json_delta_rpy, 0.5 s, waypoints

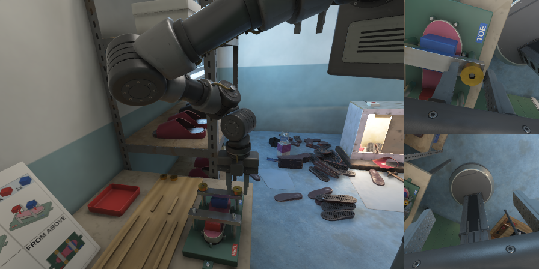R 377 -88 537, 0 0 -100, 0 -100 0, 110. L 252 321 100, 0 0 -100, -67 -74 0, 36. Base. Camera -138 632 488, 82 -43 -38, -48 -87 -6

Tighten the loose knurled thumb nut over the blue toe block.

{"right": {"position": {"x": 0.1, "y": 0.0, "z": 0.0}}, "left": {"position": {"x": -0.5, "y": -0.2, "z": -0.2}, "rotation": {"roll": 0.0, "pitch": 0.0, "yaw": -48.6}, "grip": 0.17}}
